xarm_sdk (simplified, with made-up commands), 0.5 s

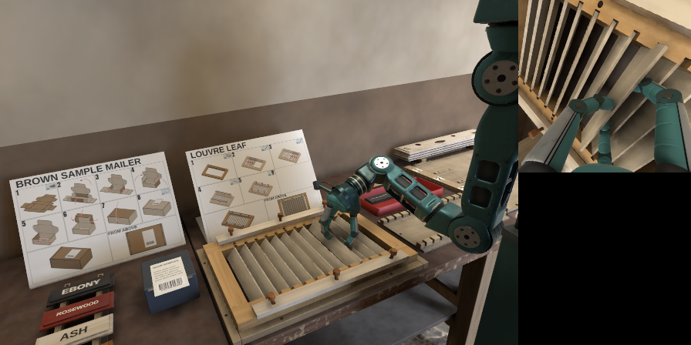R 277 284 844, -9 47 -88, 18 -86 -48, 52, tips 0 8 143, 41 24 153, -41 24 153. Base. Camera -435 578 1369, 91 -15 -38, -19 -98 -8
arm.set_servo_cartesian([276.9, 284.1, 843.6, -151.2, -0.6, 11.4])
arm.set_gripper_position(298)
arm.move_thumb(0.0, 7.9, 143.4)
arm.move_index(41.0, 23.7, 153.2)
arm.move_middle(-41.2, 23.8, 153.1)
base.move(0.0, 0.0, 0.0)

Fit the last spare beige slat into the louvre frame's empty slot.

arm.set_servo_cartesian([275.5, 291.9, 835.1, -151.2, -0.7, 11.5])
arm.set_gripper_position(215)
arm.move_thumb(0.0, 20.4, 133.1)
arm.move_index(31.0, 18.2, 151.4)
arm.move_middle(-32.1, 18.3, 151.7)
